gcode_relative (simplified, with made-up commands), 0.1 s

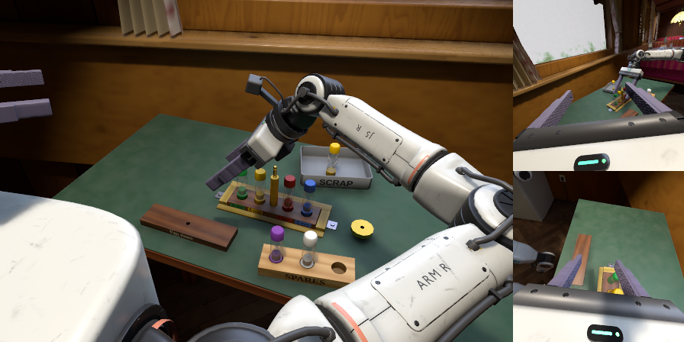R 512 -100 128, 12 66 -74, 98 -18 0, 80. L 423 177 313, 65 -75 -13, -75 -66 2, 128. Base. Camera -40 -273 563, 78 15 -60, 19 -98 0

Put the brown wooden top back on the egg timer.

T1 G91 G1 X-11.4 Y15.0 Z-8.9
